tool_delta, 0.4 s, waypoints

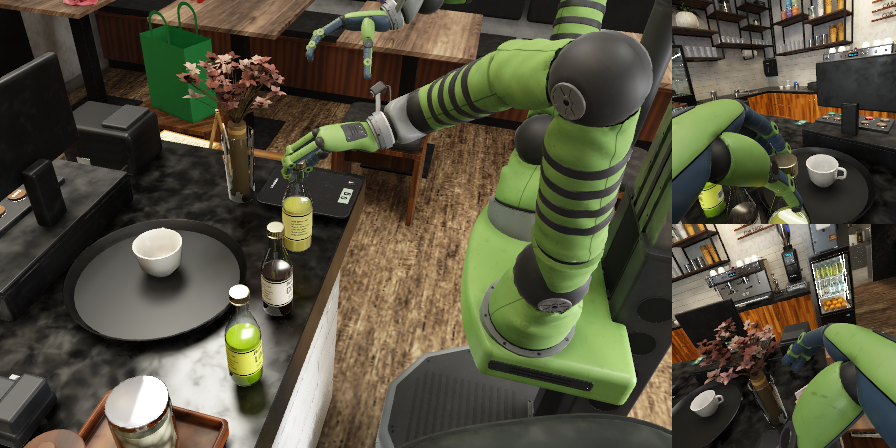R 27 471 1174, -40 64 -66, -90 -13 42, 118, tips 15 -28 141, 23 110 144, 6 110 144. L -43 551 861, -61 78 14, 68 43 59, 21, tips 14 -25 147, 23 -61 144, 5 -61 143. Camera 772, 3 61 79, 100 -4 0

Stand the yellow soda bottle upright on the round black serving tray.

R500500500500500500500 L502489500499501502485t503473497i498516494m500508497
